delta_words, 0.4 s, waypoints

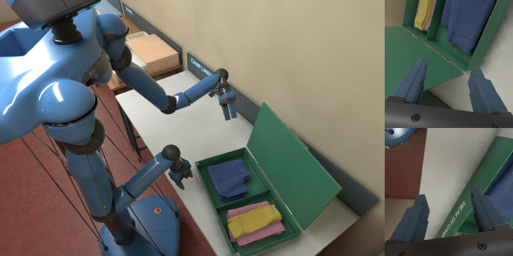R -71 973 635, 20 98 7, 55 -17 82, 60. L 164 856 940, 18 66 -72, -35 73 58, 59. Base. Camera 1111, -3 70 71, 100 4 0

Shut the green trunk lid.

R right 0 L right 37 up 25 away 11 tipnear 12 ccw 16 tipleft 20 B500500500
